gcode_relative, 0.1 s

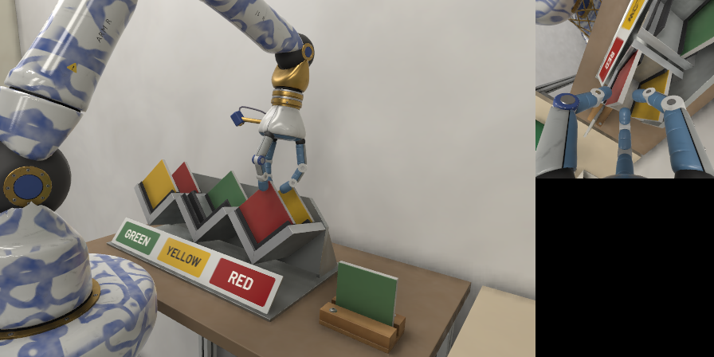R 472 1 204, -20 -3 -98, 95 22 -20, 31, tips 0 -30 146, 18 11 146, -18 11 146. Base. Camera -1 -549 381, 62 75 -22, 77 -64 2

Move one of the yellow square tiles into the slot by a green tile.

G91 G1 X13.6 Y3.9 Z8.0 A0.0 B0.0 C0.0 S37.6
M100 (thumb) 0.0 1.1 -0.5
